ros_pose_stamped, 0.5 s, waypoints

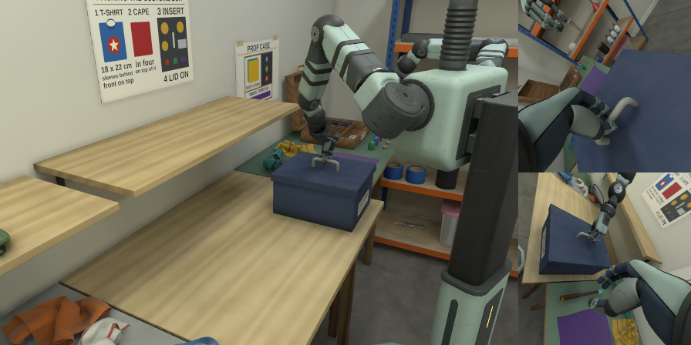R 436 -293 312, 0 0 -100, 43 90 0, 27, tips 13 19 104, 20 59 105, 6 59 105, -8 33 55. L 446 -19 189, 2 2 -100, -27 96 1, 6, tips 13 -28 104, 17 -47 105, 4 -46 105, -10 -44 102. Base. Camera -419 999 693, 71 -59 -39, -64 -77 0
right_pose: {position: {x: 0.4358, y: -0.2932, z: 0.3120}, orientation: {x: 0.222, y: 0.975, z: 0.002, w: 0.000}}
right_gripper: {position: 0.0270}
right_thumb: {thumb_x: 0.0128, thumb_y: 0.0195, thumb_z: 0.1043}
right_index: {index_x: 0.0200, index_y: 0.0590, index_z: 0.1053}
right_middle: {middle_x: 0.0056, middle_y: 0.0592, middle_z: 0.1054}
right_ring: {ring_x: -0.0085, ring_y: 0.0335, ring_z: 0.0552}
left_pose: {position: {x: 0.4458, y: -0.0185, z: 0.1889}, orientation: {x: -0.134, y: 0.991, z: 0.009, w: 0.013}}
left_gripper: {position: 0.0063}
left_thumb: {thumb_x: 0.0131, thumb_y: -0.0279, thumb_z: 0.1045}
left_index: {index_x: 0.0171, index_y: -0.0473, index_z: 0.1052}
left_middle: {middle_x: 0.0037, middle_y: -0.0462, middle_z: 0.1050}
left_ring: {ring_x: -0.0104, ring_y: -0.0444, ring_z: 0.1019}
base: {forward: 0.0000, left: 0.0000, turn_left: 0.000}

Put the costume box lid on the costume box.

right_pose: {position: {x: 0.4356, y: -0.2933, z: 0.3120}, orientation: {x: 0.222, y: 0.975, z: 0.001, w: 0.000}}
right_gripper: {position: 0.0268}
right_thumb: {thumb_x: 0.0127, thumb_y: 0.0194, thumb_z: 0.1043}
right_index: {index_x: 0.0200, index_y: 0.0591, index_z: 0.1053}
right_middle: {middle_x: 0.0055, middle_y: 0.0590, middle_z: 0.1054}
right_ring: {ring_x: -0.0085, ring_y: 0.0335, ring_z: 0.0553}
left_pose: {position: {x: 0.4455, y: -0.0185, z: 0.1817}, orientation: {x: -0.138, y: 0.990, z: 0.010, w: 0.012}}
left_gripper: {position: 0.0000}
left_thumb: {thumb_x: 0.0120, thumb_y: -0.0498, thumb_z: 0.0955}
left_index: {index_x: 0.0164, index_y: -0.0349, index_z: 0.0995}
left_middle: {middle_x: 0.0039, middle_y: -0.0390, middle_z: 0.1017}
left_ring: {ring_x: -0.0105, ring_y: -0.0418, ring_z: 0.1005}
base: {forward: -0.0001, left: 0.0000, turn_left: -0.001}
